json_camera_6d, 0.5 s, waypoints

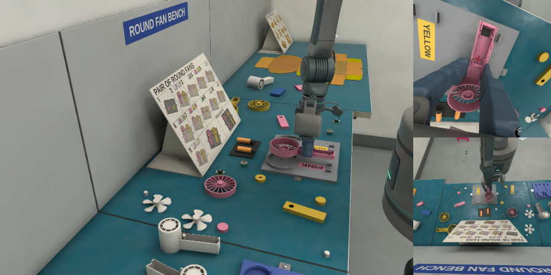R 300 44 1068, -1 93 36, -36 33 -87, 27. Base. Camera 594, -3 -89 -46
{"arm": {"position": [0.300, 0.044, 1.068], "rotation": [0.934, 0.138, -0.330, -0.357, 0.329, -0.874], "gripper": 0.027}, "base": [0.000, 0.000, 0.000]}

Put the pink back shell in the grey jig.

{"arm": {"position": [0.291, 0.056, 1.056], "rotation": [0.937, 0.141, -0.319, -0.348, 0.322, -0.880], "gripper": 0.023}, "base": [0.000, 0.000, 0.000]}
